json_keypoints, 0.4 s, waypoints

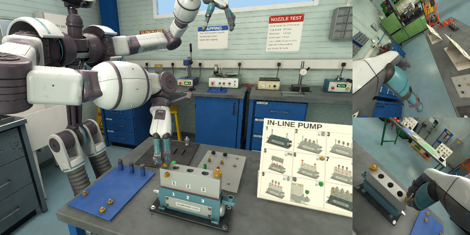R 597 -251 192, 0 0 -100, 25 -97 0, 5, tips 21 46 153, 33 71 155, 9 72 155. L 638 371 632, -1 0 -100, -96 -27 1, 119, tips 21 14 152, 30 -130 154, 6 -130 154. Base. Camera 873 -817 540, -36 88 -32, 93 37 -3
{"right": {"points": [597.3, -250.1, 311.9, 594.3, -238.6, 191.9, 600.5, -262.5, 192.0], "thumb": [20.9, 46.3, 153.2], "index": [33.4, 70.9, 154.9], "middle": [9.0, 71.9, 155.2]}, "left": {"points": [639.2, 370.6, 752.0, 571.5, 351.7, 632.5, 705.2, 389.6, 631.5], "thumb": [21.5, 13.6, 151.9], "index": [29.9, -129.6, 153.6], "middle": [5.8, -130.1, 154.5]}, "base": [0.0, 0.0, 0.000]}

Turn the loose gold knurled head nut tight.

{"right": {"points": [596.9, -249.4, 312.8, 588.3, -245.1, 192.8, 606.3, -253.9, 192.9], "thumb": [22.4, 49.2, 152.3], "index": [33.2, 70.0, 153.7], "middle": [8.7, 64.8, 152.3]}, "left": {"points": [638.0, 370.3, 751.8, 570.2, 351.4, 632.3, 704.0, 389.4, 631.3]}, "base": [0.1, 0.0, 0.001]}
